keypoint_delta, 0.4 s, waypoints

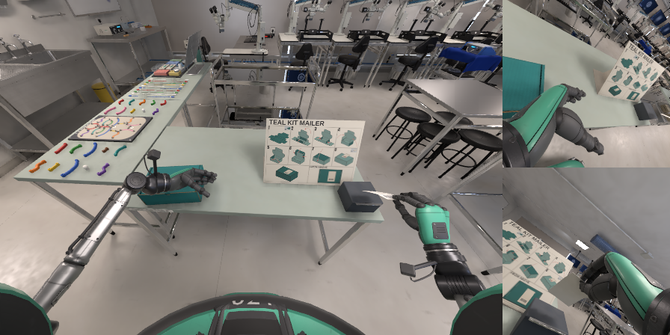R 454 446 284, 2 44 90, 0 -90 44, 0, tips 16 42 123, 21 53 125, 4 52 125, -12 49 121, -28 50 110. L -145 472 365, 90 40 -14, 0 -33 -94, 96, tips 15 12 123, 21 -106 124, 4 -106 125, -13 -107 122, -28 -105 102. Base. Head 0 45. Camera 1426, 0 73 69, 100 0 0

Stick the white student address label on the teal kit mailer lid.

R500497499499504499499496503t502513495i499492497m500495497r500500500l500500500 L500500500t500500500i500501500m500500500r500501500l500500500
